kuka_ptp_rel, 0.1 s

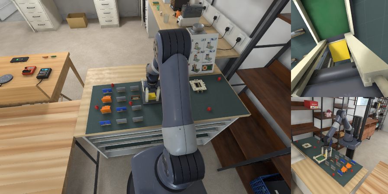R joints 4 52 85 0 45 3, 532 -30 45, -2 0 -100, -12 -99 0, 68. Torso joints 530. Base. Camera 14 136 747, 58 -14 -80, -23 -97 0

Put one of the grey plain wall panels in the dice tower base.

PTP_REL {A1 -0.02, A2 -2.13, A3 -0.22, A4 0.00, A5 2.35, A6 0.02}
